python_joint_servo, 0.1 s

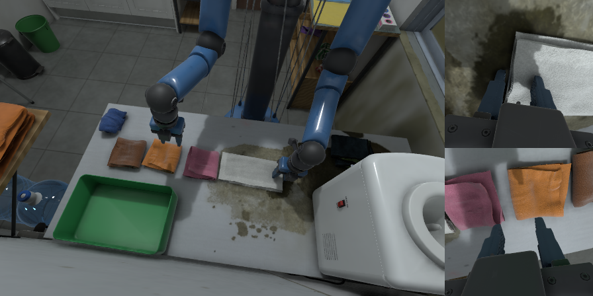R joints 13 13 95 -5 -107 -15, 500 -334 912, 0 -9 -100, 0 -100 9, 45. L joints -13 17 62 9 -78 9, 515 84 766, -1 -15 -99, -3 -99 15, 38. Torso joints 753. Base. Camera 824 -121 1540, -45 -5 -89, -15 99 2
right.servo_j([0.232, 0.230, 1.651, -0.087, -1.862, -0.258])
right.gripper.move(0.045)
left.servo_j([-0.219, 0.300, 1.087, 0.154, -1.365, 0.154])
left.gripper.move(0.038)
torso.move(0.753)
base.move(0.000, 0.000, 0.000)

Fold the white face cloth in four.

right.servo_j([0.232, 0.231, 1.650, -0.087, -1.862, -0.258])
left.servo_j([-0.219, 0.301, 1.078, 0.155, -1.360, 0.153])
left.gripper.move(0.000)
